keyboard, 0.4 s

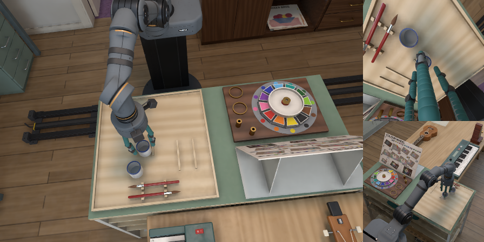R -198 800 374, 0 100 -1, -100 1 6, 64. Base. Camera 880, -6 87 50, 100 7 0

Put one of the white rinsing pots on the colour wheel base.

> a1 f11
